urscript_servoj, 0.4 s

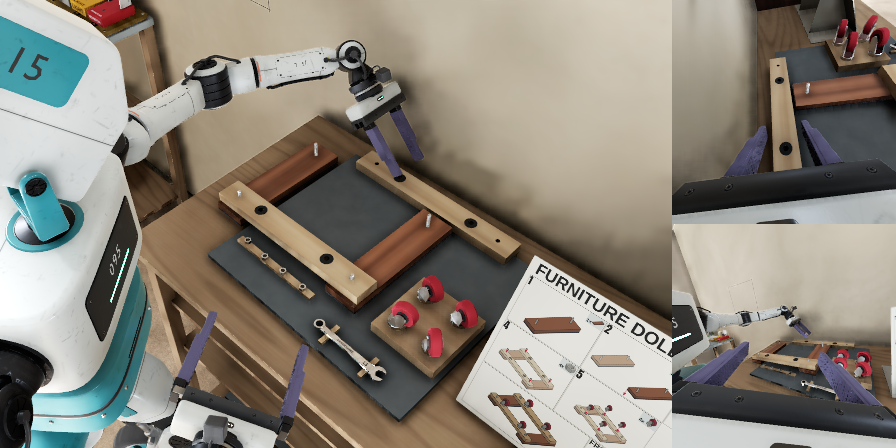R joints 11 57 -8 133 -55 47 -33, 353 -68 255, 15 99 -7, 94 -16 -29, 128. L joints 67 66 -59 51 -65 71 -65, 597 511 92, 51 -45 -73, -66 -76 0, 63. Torso joints 297. Base. Camera 485 -612 1076, -2 69 -73, 100 4 1
servoj([0.1839, 0.9873, -0.1392, 2.3187, -0.9635, 0.8168, -0.5767]) # right
rq_move(0) # right
servoj([1.1731, 1.1509, -1.0284, 0.8895, -1.1404, 1.2390, -1.1257]) # left
rq_move(129) # left
set_torso([0.297])
set_base([0.000, 0.000, 0.0000])

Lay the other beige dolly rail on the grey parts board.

servoj([1.1858, 1.0366, -1.0400, 0.7876, -1.1689, 1.2155, -1.1550]) # left
rq_move(119) # left
set_base([0.000, 0.000, -0.0004])
